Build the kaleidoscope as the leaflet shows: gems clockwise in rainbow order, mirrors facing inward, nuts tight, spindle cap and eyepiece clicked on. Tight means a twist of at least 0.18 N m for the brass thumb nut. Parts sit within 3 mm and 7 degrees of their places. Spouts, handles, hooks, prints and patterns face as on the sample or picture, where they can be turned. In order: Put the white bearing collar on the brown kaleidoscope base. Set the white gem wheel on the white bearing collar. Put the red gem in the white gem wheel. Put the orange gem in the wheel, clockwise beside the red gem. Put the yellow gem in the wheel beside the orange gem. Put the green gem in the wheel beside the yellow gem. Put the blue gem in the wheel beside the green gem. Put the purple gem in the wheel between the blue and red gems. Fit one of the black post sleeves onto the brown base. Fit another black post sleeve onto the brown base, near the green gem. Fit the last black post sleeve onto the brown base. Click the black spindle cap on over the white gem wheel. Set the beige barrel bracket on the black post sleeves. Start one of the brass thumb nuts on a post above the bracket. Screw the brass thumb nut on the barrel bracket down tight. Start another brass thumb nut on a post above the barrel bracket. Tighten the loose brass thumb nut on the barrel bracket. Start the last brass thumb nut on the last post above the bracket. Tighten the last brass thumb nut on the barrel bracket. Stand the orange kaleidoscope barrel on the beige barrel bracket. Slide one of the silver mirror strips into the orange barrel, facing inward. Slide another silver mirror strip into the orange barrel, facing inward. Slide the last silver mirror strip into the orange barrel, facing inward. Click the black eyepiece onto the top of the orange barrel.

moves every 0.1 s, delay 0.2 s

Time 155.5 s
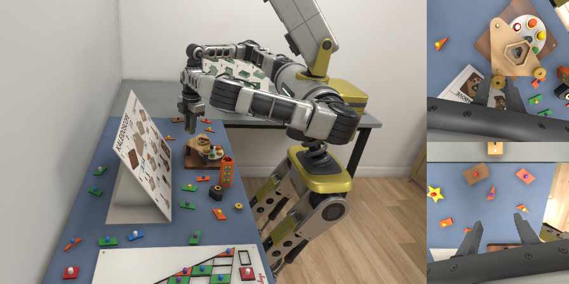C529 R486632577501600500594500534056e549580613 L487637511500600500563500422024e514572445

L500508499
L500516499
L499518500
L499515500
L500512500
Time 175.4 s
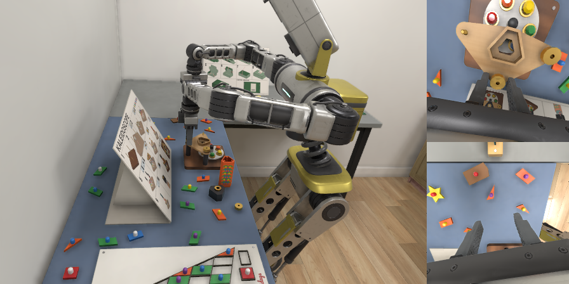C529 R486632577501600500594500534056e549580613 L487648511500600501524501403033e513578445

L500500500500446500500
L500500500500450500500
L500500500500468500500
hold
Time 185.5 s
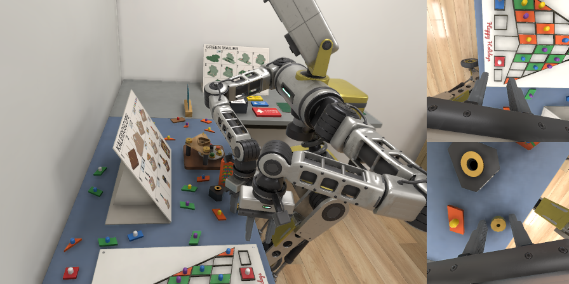C529 R533666441501600500571499571028e509597508 L535632377500600500400500509035e605584360

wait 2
R500490500
R500479500
R499466503500499500500
R497456509500497500500
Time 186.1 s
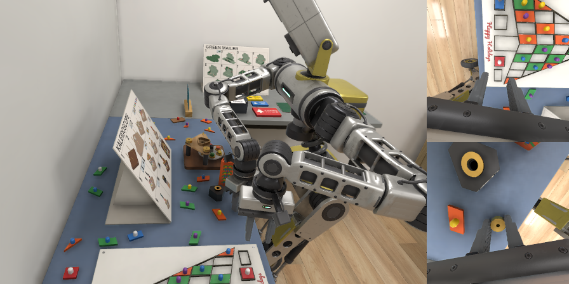C529 R533665441501600500570499571025e509596508 L535632377500600500400500509035e605584360

R492453520500494500500
R487455532500490500500
R483465544500486500500
R481475552501484500500
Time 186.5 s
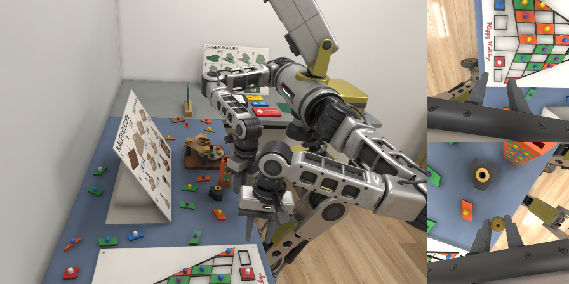C529 R531647445500600500567500574025e505587513 L535632377500600500400500509035e605584360

R479485556501483500500
R478492558500482500500
R478496559501482499500
R478497559501482499500
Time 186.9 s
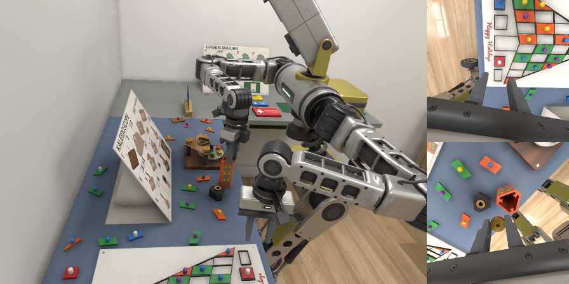C529 R523635466500600499549501587025e499580535 L535632377500600500400500509035e605584360

R478498558501482500500
R478498558501482500500
R478499558501482500500
R478500558500482500500
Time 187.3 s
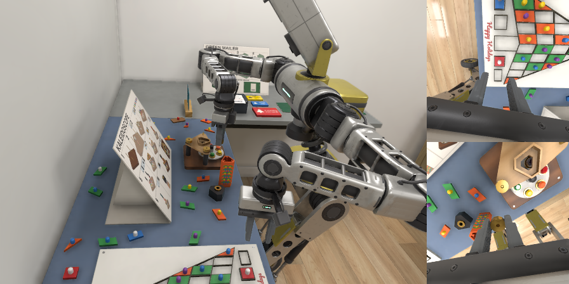C529 R514633492500600499524500597025e502580563 L535632377500600500400500509035e605584360

R479502555500483500500
R481504550501485500500
R486506537501488500500
R491508524501492500500
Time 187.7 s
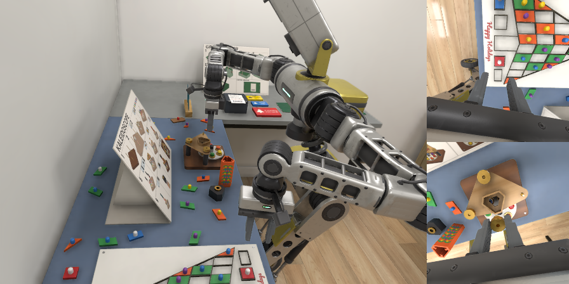C529 R505633517501600499498501600025e515580589 L535632377500600500400500509035e605584360

R495508512500496500500
R498506504
R499503501
hold
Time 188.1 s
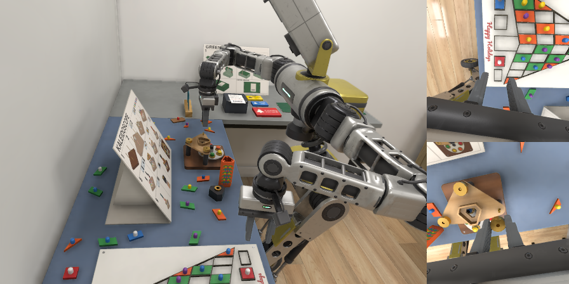C529 R501636528501600500485500599025e523582597 L535632377500600500400500509035e605584360

hold
hold
R500508500
R499516501
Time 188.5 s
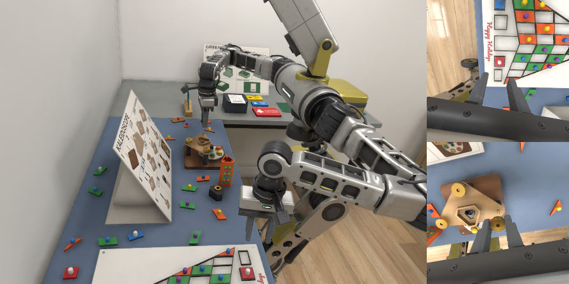C529 R501637529501600500485500599025e523582597 L535632377500600500400500509035e605584360

R499518501
R499515500
R500511500
R500508500
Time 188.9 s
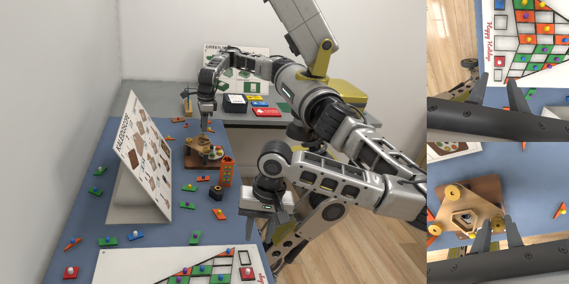C529 R501643529501600500485500599025e523584597 L535632377500600500400500509035e605584360

R500507500
R500506500
R500503500
hold
